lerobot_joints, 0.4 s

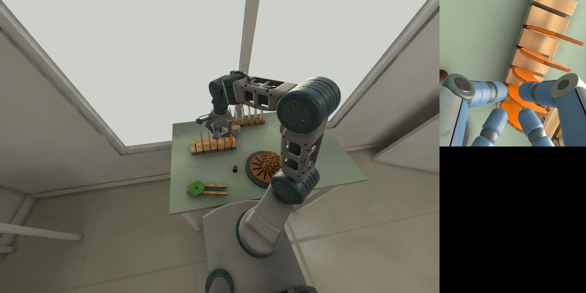R joints 51 -82 11 104 2 60 57, 499 65 178, 10 3 -99, 88 -46 7, 25, tips 0 -22 158, 22 0 157, 0 22 157, -22 0 157. Torso joints 581. Base. Camera 13 150 724, 59 -11 -80, -18 -98 0
{"j1.pos": 50.5, "j2.pos": -81.9, "j3.pos": 10.5, "j4.pos": 103.8, "j5.pos": 2.4, "j6.pos": 60.0, "j7.pos": 56.6, "grip.pos": 16, "thumb_x.pos": 0.0, "thumb_y.pos": -22.1, "thumb_z.pos": 157.6, "index_x.pos": 22.1, "index_y.pos": 0.0, "index_z.pos": 157.2, "middle_x.pos": 0.0, "middle_y.pos": 22.0, "middle_z.pos": 157.4, "ring_x.pos": -21.7, "ring_y.pos": 0.0, "ring_z.pos": 157.2, "t1.pos": 580.7, "forward.pos": 0.0, "left.pos": 0.0, "turn_left.pos": 0.0}

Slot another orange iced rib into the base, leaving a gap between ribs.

{"j1.pos": 39.2, "j2.pos": -78.6, "j3.pos": 22.3, "j4.pos": 91.4, "j5.pos": 7.8, "j6.pos": 61.1, "j7.pos": 78.0, "grip.pos": 16, "thumb_x.pos": 0.0, "thumb_y.pos": -21.6, "thumb_z.pos": 157.8, "index_x.pos": 22.5, "index_y.pos": 0.0, "index_z.pos": 157.4, "middle_x.pos": 0.0, "middle_y.pos": 22.4, "middle_z.pos": 157.5, "ring_x.pos": -21.7, "ring_y.pos": 0.0, "ring_z.pos": 157.5, "t1.pos": 579.9, "forward.pos": 0.0, "left.pos": 0.0, "turn_left.pos": 0.0}
